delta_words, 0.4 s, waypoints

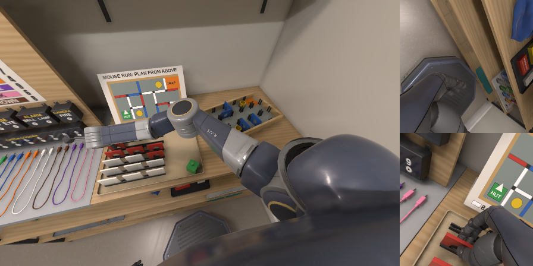R -411 551 352, -20 98 -4, -22 0 98, 4, tips 15 36 125, 24 55 126, 6 55 125, -10 40 65, -21 39 59. L -255 782 -120, 87 14 47, 31 -90 -30, 96, tips 15 12 123, 21 -106 124, 4 -106 125, -13 -107 122, -28 -104 102. Base. Head -25 52. Camera 1467, 0 79 61, 100 0 0

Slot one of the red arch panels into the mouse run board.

R left 1 up 29 close 4t500502499i500499499m500499500r500500498l500500500 L right 0 B500500500
